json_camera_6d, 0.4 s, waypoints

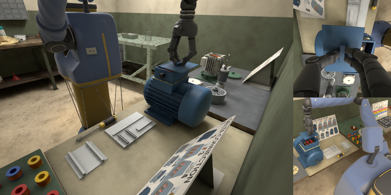R 161 -175 688, -3 86 51, -74 -36 57, 10, tips 0 -17 176, 15 15 178, -15 15 178. Camera 534, 2 -86 -51
{"arm": {"position": [0.161, -0.175, 0.688], "rotation": [-0.670, 0.362, -0.648, -0.742, -0.357, 0.568], "gripper": 0.010, "thumb": [0.000, -0.017, 0.176], "index": [0.015, 0.015, 0.178], "middle": [-0.015, 0.015, 0.178]}}

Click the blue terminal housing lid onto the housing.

{"arm": {"position": [0.148, -0.194, 0.729], "rotation": [-0.669, 0.364, -0.648, -0.743, -0.359, 0.565], "gripper": 0.000, "thumb": [0.000, 0.009, 0.162], "index": [0.015, -0.007, 0.168], "middle": [-0.015, -0.007, 0.168]}}
